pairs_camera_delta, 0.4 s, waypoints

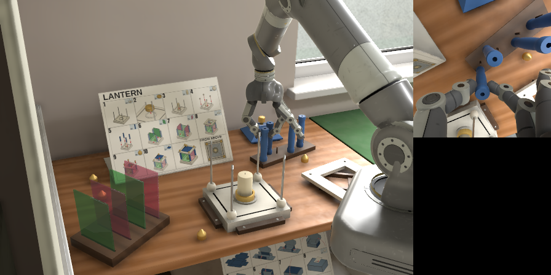R 182 -19 1560, 6 90 43, 99 1 -14, 16, tips 0 -21 175, 30 105 172, 0 18 178, -30 110 168. Base. Camera 793, -1 -90 -44

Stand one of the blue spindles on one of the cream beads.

position x=-1 y=-40 z=-22 rotation rx=-0.2 ry=-0.2 rz=+0.2 grip=-15 thumb thumb_x=+0 thumb_y=+7 thumb_z=-2 index index_x=+0 index_y=+3 index_z=-2 middle middle_x=+0 middle_y=-12 middle_z=-4 ring ring_x=+0 ring_y=-13 ring_z=+7 | base forward=+0 left=+0 turn_left=+0.0
